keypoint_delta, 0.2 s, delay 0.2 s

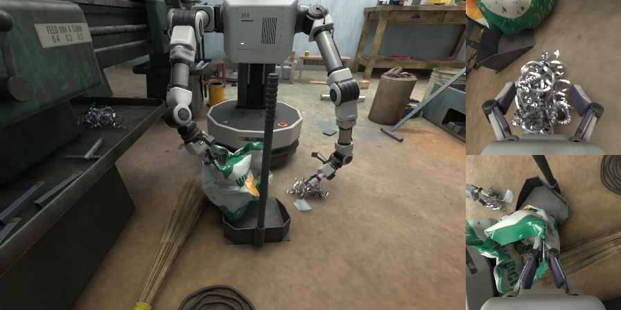R -61 449 661, 50 86 -3, -60 32 -73, 1. L 367 689 868, -77 56 -30, 13 60 79, 94. Camera 733, 0 52 86, 100 0 0

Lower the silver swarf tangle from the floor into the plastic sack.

R500500500497502497502499503 L500487503500495493502505506
